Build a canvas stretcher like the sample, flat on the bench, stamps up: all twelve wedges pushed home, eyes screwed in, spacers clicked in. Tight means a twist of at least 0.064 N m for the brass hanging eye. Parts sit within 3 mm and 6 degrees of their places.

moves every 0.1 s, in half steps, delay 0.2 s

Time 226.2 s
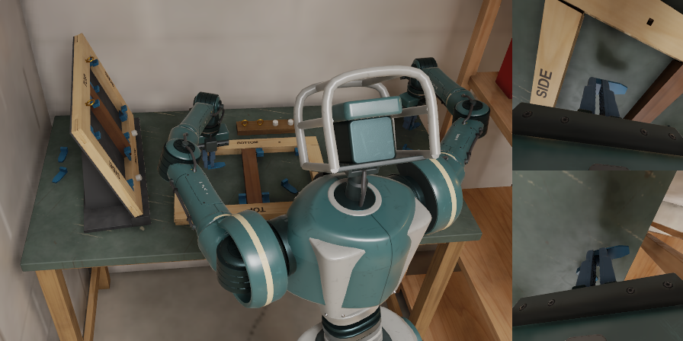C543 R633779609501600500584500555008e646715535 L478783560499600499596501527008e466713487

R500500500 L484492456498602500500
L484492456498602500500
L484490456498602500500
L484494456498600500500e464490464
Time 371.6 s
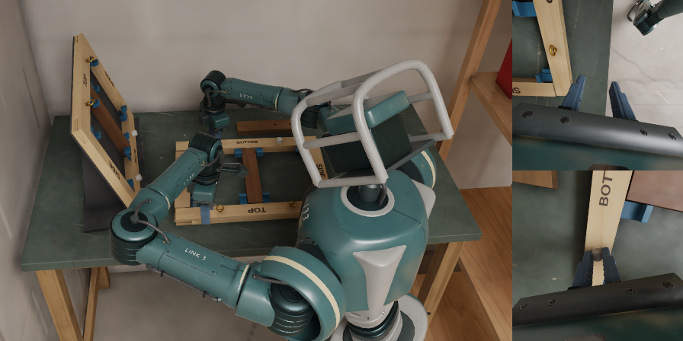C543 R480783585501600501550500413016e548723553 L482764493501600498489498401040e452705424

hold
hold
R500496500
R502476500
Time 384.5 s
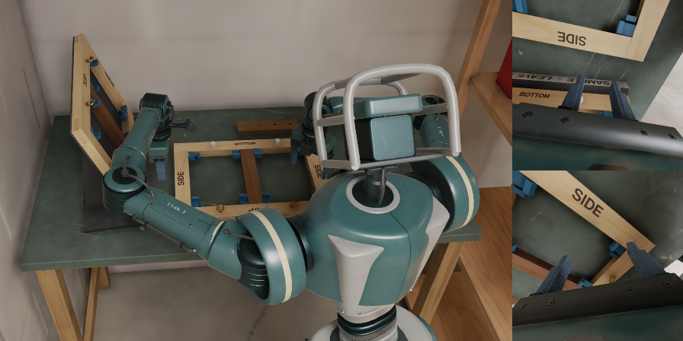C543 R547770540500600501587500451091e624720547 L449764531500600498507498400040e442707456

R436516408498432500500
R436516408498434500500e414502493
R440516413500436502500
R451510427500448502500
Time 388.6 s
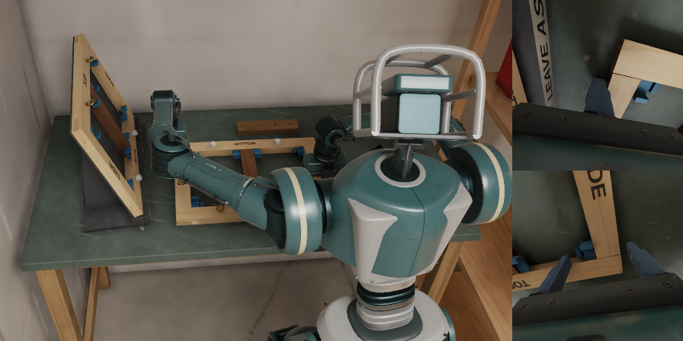C543 R557780531500600501599500514091e629726554 L449788569500600499599500512000e460718496

hold
hold
hold
R498500500
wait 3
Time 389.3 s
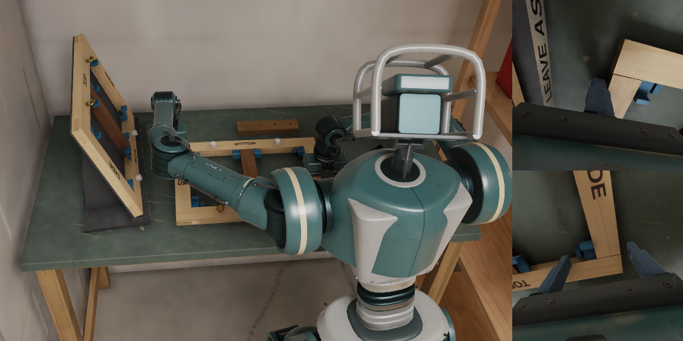C543 R557780531500600501599500514091e629726554 L449789569500600499599500512000e460718496

R500512500 L506500501
R500526500 L510500502
R500530500 L510500502
R500528500500500500475 L508500502
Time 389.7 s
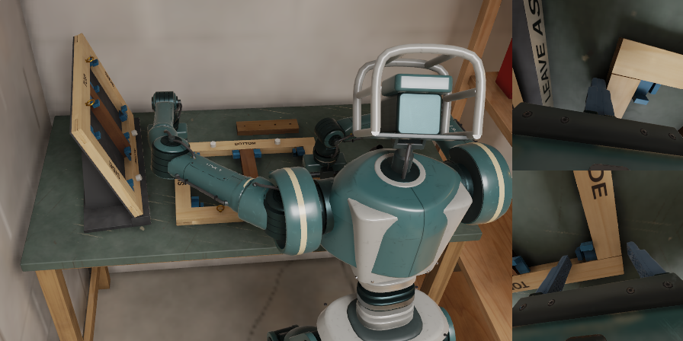C543 R556782531500600501599500514091e629726554 L449789569500600499599500512000e460718496

R500524500
R500520498
R500512500
hold
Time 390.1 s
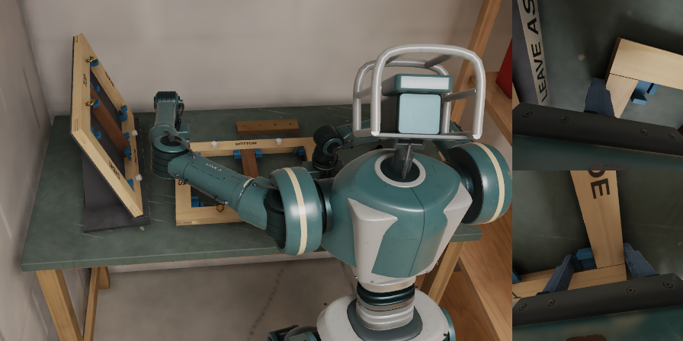C543 R557788531500600501599499514076e629729554 L450789569500600499599500512000e460718496

hold
hold
hold
R500510500498500500513
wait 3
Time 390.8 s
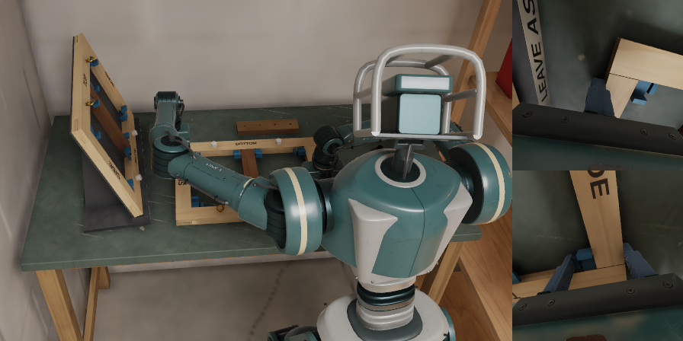C543 R557788531500600501599499514077e629730553 L450789569500600499599500512000e460718496

hold
R500498500
R500494500
R500474500
R502450498
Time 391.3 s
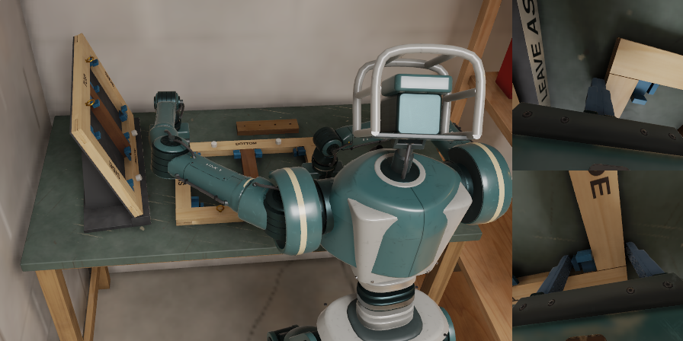C543 R556789531501600500599499514088e629730553 L450789569500600499599500512000e460718496

R521432498
R541424500500500500460
R565430499500500500460
R582440496500500500460
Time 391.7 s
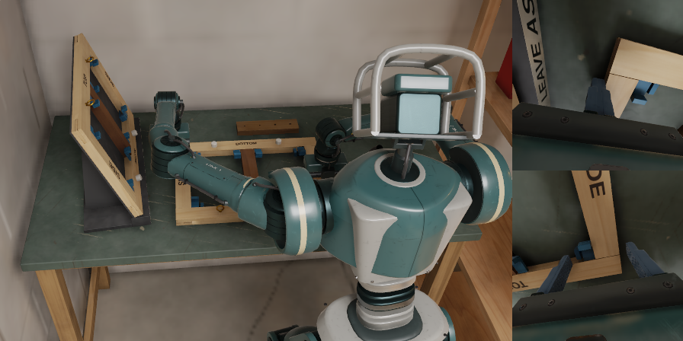C543 R557781531500600500599500514088e631725554 L451789569500600499599500512000e460718496

R576454495500500500463
R556470497
R529484498
hold
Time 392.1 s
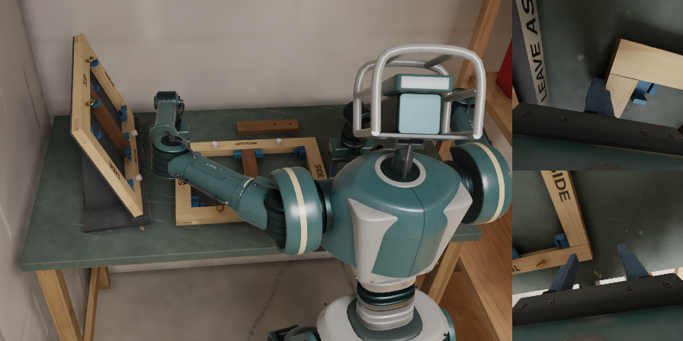C543 R574766531500600501599500514060e646719554 L451789569500600499599500512000e460718496

hold
hold
L494490499
L490482498
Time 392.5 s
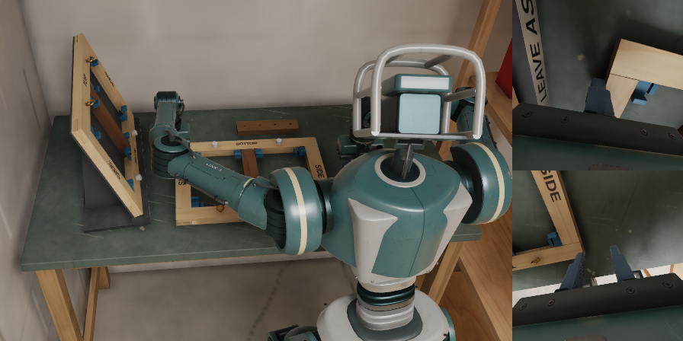C543 R578763530500600501599500514041e649718554 L451789569500600499599500512000e460718496

L492474498
L498472500
L507474503
L519478508
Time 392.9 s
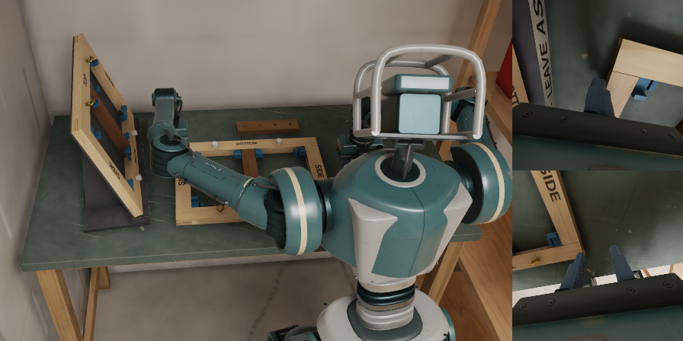C543 R578764530500600501599500514041e649718554 L449785569500600499599500512000e460717496

L542488514500502502500
L557498519500504502540
L551502518500502500540
L534504513500500498540
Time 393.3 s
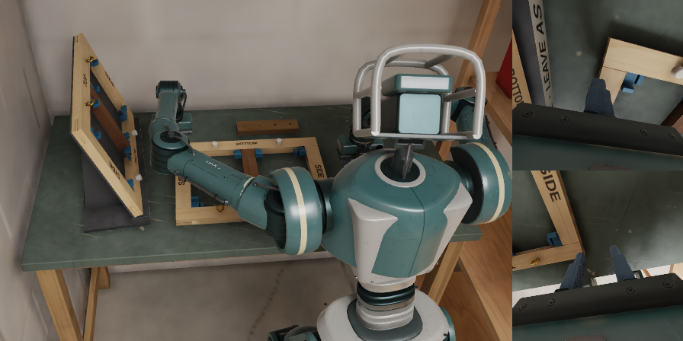C543 R578764530500600501599500514041e649718554 L454780571500600499599501511000e460715497

L517502505500500500540
L506500501500500500540
L500500500500500500540
L500500500500500500540
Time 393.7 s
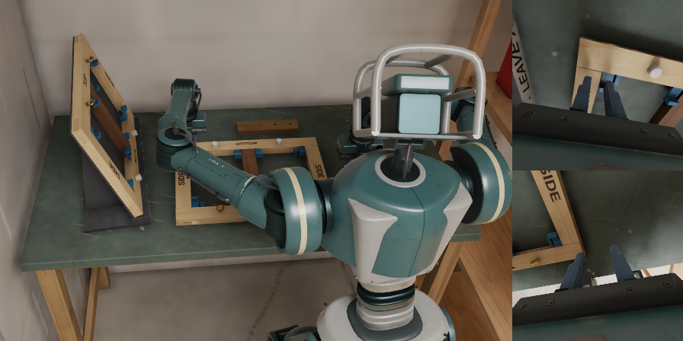C543 R578764530500600501599500514041e649718554 L462781574499600499599501510027e462715499

L500500500500500500540
L500500500500500500540
hold
hold
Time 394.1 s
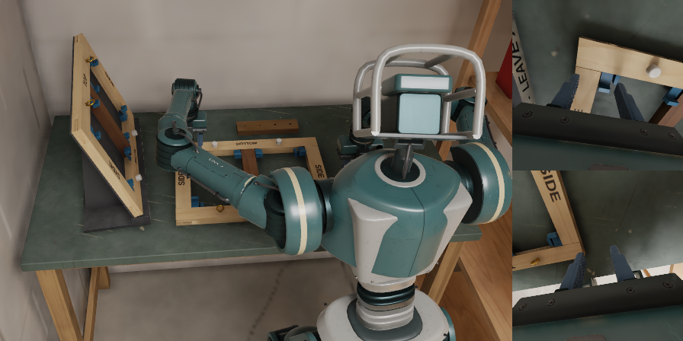C543 R578764530500600501599500514041e649718554 L463781574499600499599501510063e462715499

hold
L500514500
L498526500
L498532500
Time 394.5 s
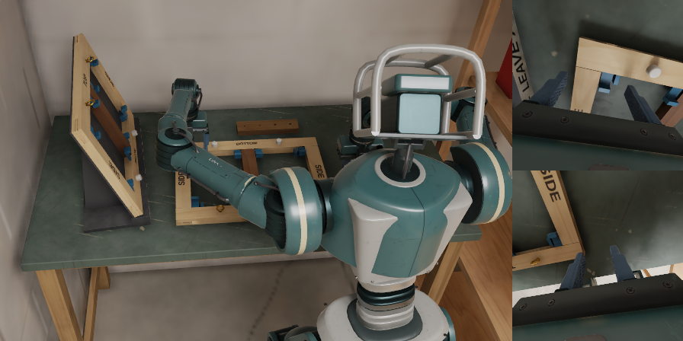C543 R578764530500600501599500514041e649718554 L463781574499600499599501510094e462715499

L500530498500502500472
L500524500
L500520500
L500512500
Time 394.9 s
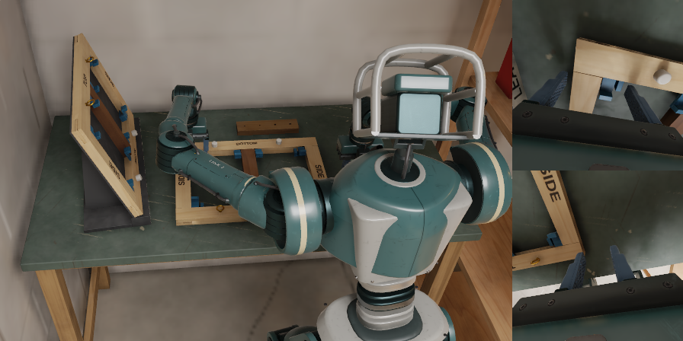C543 R578764530500600501599500514041e649718554 L462787573499600499600501509091e463718500

hold
hold
hold
hold
L502506500498500500513
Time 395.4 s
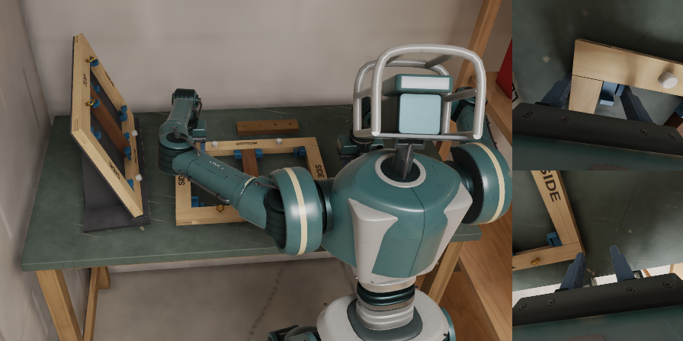C543 R578764530500600501599500514041e649718554 L462789574499600499600501509075e463719500

hold
hold
hold
hold
L500498500
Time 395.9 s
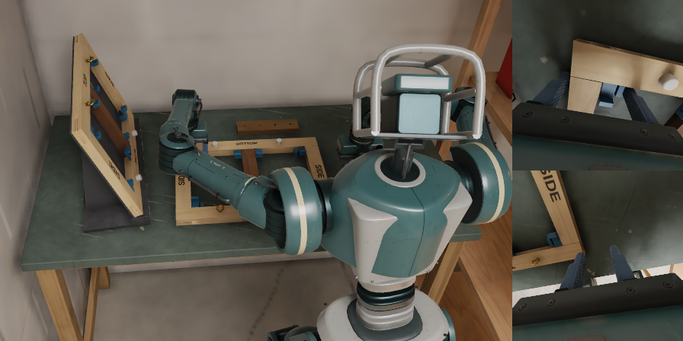C543 R578764530500600501599500514041e649718554 L463790574500600498600500509088e463719500

L500494500
L500474500
L503450496
L513430486
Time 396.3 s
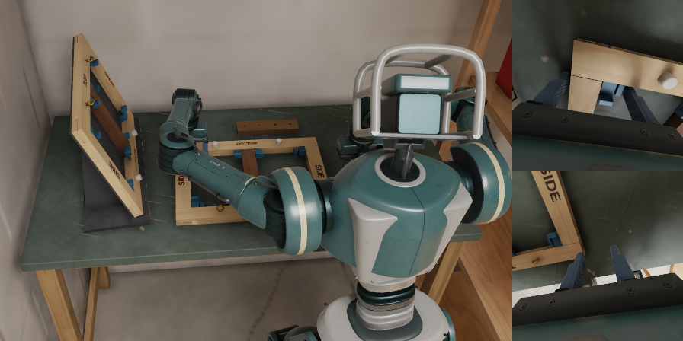C543 R578764530500600501599500514041e649718554 L462789573500600498600501509088e463719500

L526424470500500500460
L544428452500500500460e470462453
L555440439500498500460e471464450
L550454444500498498467
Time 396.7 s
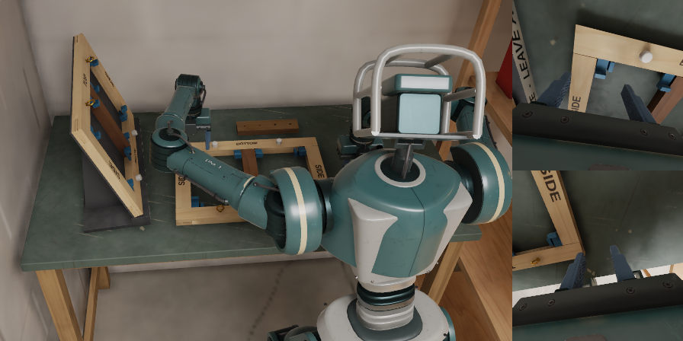C543 R578764530500600501599500514041e649718554 L467774569499600499600501509078e460712496

L539468459498500498500
L521484478
L507496493
hold
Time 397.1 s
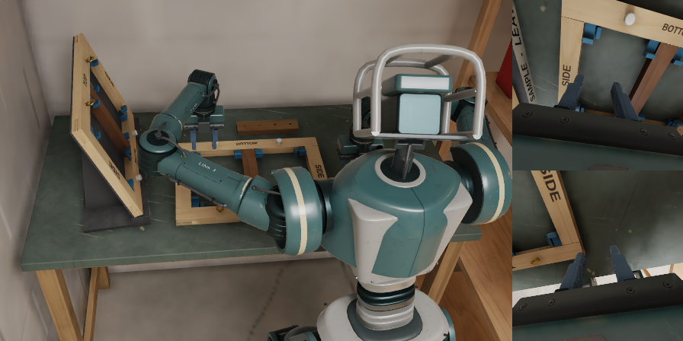C543 R578764530500600501599500514041e649718554 L476764559500600499600500510042e455707486

hold
hold
hold
R496506522500520500460
R489514547500542500500
